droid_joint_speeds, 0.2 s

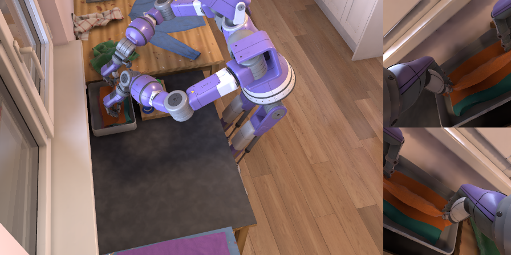R joints 86 44 -79 88 43 -59 55, 594 -198 63, -5 0 -100, 100 -1 -5, 0, tips 14 39 124, 21 49 125, 4 46 125, -13 47 121. L joints 91 13 -86 74 38 -68 69, 598 -19 65, -5 0 -100, -100 2 5, 0, tips 14 -37 126, 22 -49 125, 4 -46 125, -13 -47 121. Torso joints 456. Base. Camera 513 1193 1392, -14 -61 -78, -97 22 -1

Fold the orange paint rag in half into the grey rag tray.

[-0.02, -0.03, 0.00, -0.07, 0.04, 0.03, -0.04, 1.00, 0.000, 0.000, 0.000, 0.000, 0.000, 0.000, 0.000, 0.000, 0.000, 0.000, 0.000, 0.000, -0.02, -0.03, 0.00, -0.07, 0.02, 0.02, -0.03, 1.00, 0.000, 0.000, 0.000, 0.000, 0.000, 0.000, 0.000, 0.000, 0.000, 0.000, 0.000, 0.000, 0.000, 0.000, 0.000, 0.00]
